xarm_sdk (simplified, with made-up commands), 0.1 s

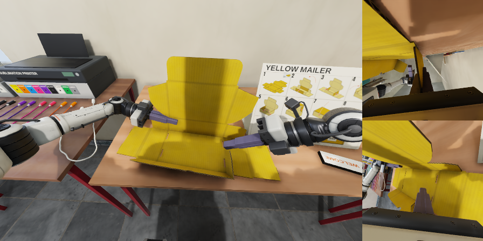R 413 -150 68, 28 67 -69, -2 -71 -70, 0. L 534 44 67, -14 -98 -17, 99 -14 1, 3. Base. Camera 153 3 415, 74 3 -67, 4 -100 0
right.set_servo_cartesian([413.1, -150.5, 68.3, -134.4, -10.5, -12.3])
right.set_gripper_position(0)
left.set_servo_cartesian([533.6, 44.3, 66.7, 178.1, 80.0, 80.1])
left.set_gripper_position(17)
base.move(0.0, 0.0, 0.0)

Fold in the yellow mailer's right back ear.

right.set_servo_cartesian([431.5, -191.7, 79.3, -134.5, -12.1, -12.8])
right.set_gripper_position(3)
left.set_servo_cartesian([533.7, 44.0, 62.7, 178.8, 79.9, 80.9])
left.set_gripper_position(0)
